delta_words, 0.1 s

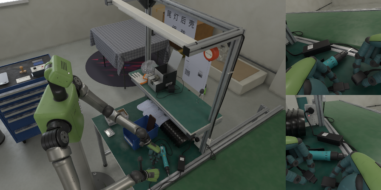R 69 1295 728, 4 78 62, 100 0 -7, 8, tips 15 30 124, 18 61 126, 7 45 63, -10 43 55, -22 42 51. L 77 1295 796, -5 91 -41, -99 2 16, 6, tips 15 -31 125, 21 -58 126, 7 -45 63, -10 -43 56, -22 -42 51. Camera 1329, 0 65 76, 100 0 0

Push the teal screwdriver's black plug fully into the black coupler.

R away 1 tipaway 0 close 8t503521493i502479492m500500500r500500500l500500500 L near 1 tipaway 0 close 6t505478493i499522491m500500500r500500500l501501500
